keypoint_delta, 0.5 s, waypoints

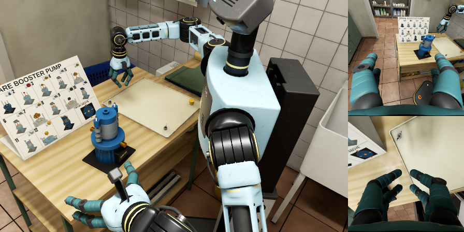R -190 707 1121, 1 100 -1, 83 -1 55, 15, tips 19 -16 131, 19 16 131, -19 16 131, -19 -16 131. L -104 487 357, -56 43 71, 76 -8 65, 112, tips 19 66 131, 19 -66 131, -19 -66 131, -19 66 131. Base. Camera 1670, 5 62 78, 100 -8 0

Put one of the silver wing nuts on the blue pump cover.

R426613566487500521508500483t500500500i500500500m500500500r500500500 L500500500501500500501499500 B500500500
